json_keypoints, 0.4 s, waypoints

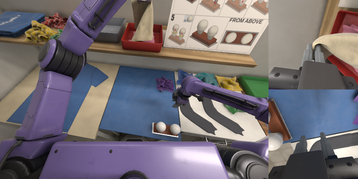R 368 -275 137, 0 0 -100, 98 -20 0, 36. L 665 -50 584, 84 -12 -53, -53 8 -85, 9. Base. Head 0 57. Camera 120 0 695, 54 0 -84, 0 -100 0
{"right": {"points": [368.2, -274.3, 257.5, 340.6, -269.1, 137.5, 395.7, -280.1, 137.5]}, "left": {"points": [564.3, -35.6, 648.5, 656.9, -49.3, 572.1, 672.3, -51.5, 596.6]}, "base": [0.0, 0.0, 0.000], "head": [0.000, 1.001]}

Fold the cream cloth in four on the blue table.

{"right": {"points": [368.2, -274.2, 257.7, 340.4, -269.3, 137.7, 395.6, -280.0, 137.7]}, "left": {"points": [562.5, -35.1, 652.1, 655.8, -48.9, 576.7, 669.8, -50.9, 599.1]}, "head": [0.002, 1.002]}
